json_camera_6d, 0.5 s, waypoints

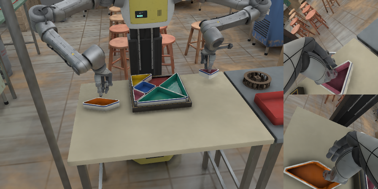R -194 -12 1232, -2 93 36, 26 -34 90, 32, tips 15 27 134, 25 75 135, 7 75 135, -10 44 71. L 371 -139 1387, 4 89 46, -1 46 -89, 0, tips 17 -40 134, 26 -55 135, 7 -57 134, -11 -45 62. Base. Camera 746, -4 -83 -56
{"right": {"position": [-0.194, -0.012, 1.232], "rotation": [-0.966, -0.115, 0.232, 0.258, -0.339, 0.905], "gripper": 0.032, "thumb": [0.015, 0.027, 0.134], "index": [0.025, 0.075, 0.135], "middle": [0.007, 0.075, 0.135], "ring": [-0.010, 0.044, 0.071]}, "left": {"position": [0.371, -0.139, 1.387], "rotation": [0.999, -0.030, -0.025, -0.009, 0.460, -0.888], "gripper": 0.000, "thumb": [0.017, -0.040, 0.134], "index": [0.026, -0.055, 0.135], "middle": [0.007, -0.057, 0.134], "ring": [-0.011, -0.045, 0.062]}, "base": [0.000, 0.000, 0.000]}

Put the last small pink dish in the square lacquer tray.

{"right": {"position": [-0.194, -0.010, 1.233], "rotation": [-0.966, -0.118, 0.232, 0.259, -0.336, 0.906], "gripper": 0.032, "thumb": [0.014, 0.027, 0.134], "index": [0.025, 0.075, 0.135], "middle": [0.007, 0.075, 0.135], "ring": [-0.010, 0.044, 0.071]}, "left": {"position": [0.271, -0.157, 1.349], "rotation": [0.999, -0.049, 0.010, 0.032, 0.462, -0.886], "gripper": 0.000, "thumb": [0.017, -0.053, 0.129], "index": [0.024, -0.048, 0.132], "middle": [0.007, -0.053, 0.132], "ring": [-0.012, -0.046, 0.060]}, "base": [0.000, 0.000, 0.000]}
